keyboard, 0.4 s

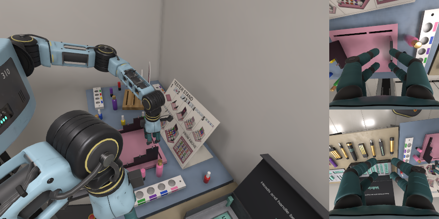R -53 392 160, 14 99 5, -29 -1 96, 29, tips 19 -23 131, 19 23 131, -19 23 131, -19 -23 131. L -17 610 566, -1 100 5, 29 5 -96, 20, tips 19 18 131, 19 -18 131, -19 -18 131, -19 18 131. Base. Camera 767, 4 61 79, 100 -7 0

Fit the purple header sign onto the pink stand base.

R> w1 x1 L> a40 r55 w83 e26 z2 thumb 0 1 0 index 0 -1 0 middle 0 -1 0
